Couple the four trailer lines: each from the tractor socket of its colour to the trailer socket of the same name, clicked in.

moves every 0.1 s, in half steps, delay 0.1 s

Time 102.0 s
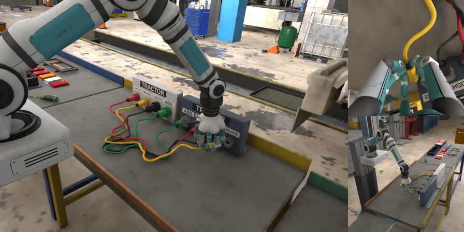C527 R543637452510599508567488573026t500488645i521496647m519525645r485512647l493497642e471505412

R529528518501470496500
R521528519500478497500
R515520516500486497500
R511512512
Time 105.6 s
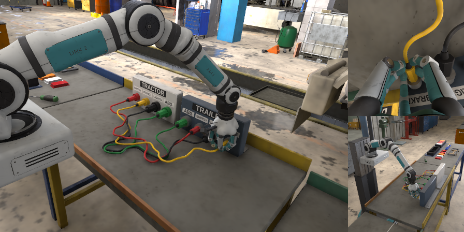C527 R559645465510599511542486590024t500487645i521496647m518524645r485510646l492496642e479525418

R500498500m478471477r527473469
R503498503t500512490i472506480m484479485r519484481l515507486
R500498500500504500500t500487500i500497496m498498498r502508497l487497501
R497498497500508500500t500471501i521491499m508512501r489526500l466491504
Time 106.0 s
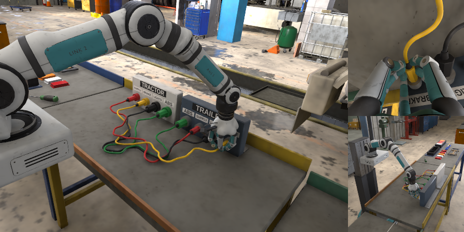C527 R559645465510599511542486590025t500487645i521496647m518524645r485510646l492496642e479525418

R494498495500512500500t500471502i525490500m510515501r487529501l463490505
R491496492500514500500t500474501i525491501m510516501r485528501l470491503
R490496491500512500500t500489501i511496501m505508501r492515501l487496501
R490498491500510500500t500496500m501502500r499503500
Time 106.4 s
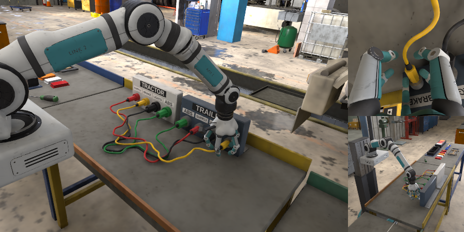C527 R558646465510599510549486586073t500456646i542486646m527536646r473536646l459486646e479524418

R490496491t500501500i499500500r502498500
R489492488t500501500m499499500r502497500
R488486487i499500500
R485478484
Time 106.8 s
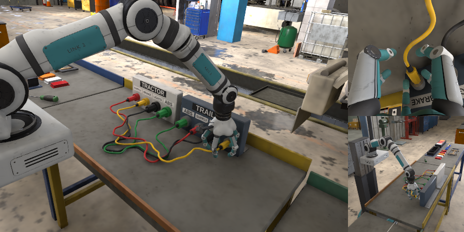C527 R556645463511599509553486584080t500453646i545485646m528539646r472539646l455485647e478521417

R476468476
R470454468
R462440461
R459434458
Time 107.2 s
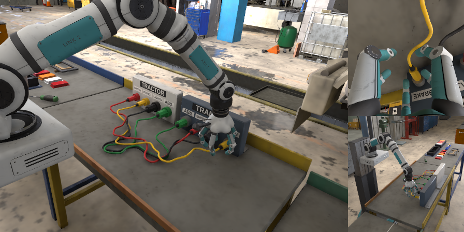C527 R551638458511599510553486584079t500453646i545485646m528539646r472538646l455485647e474512414

R459434458
R462438461
R470448468
R479462476
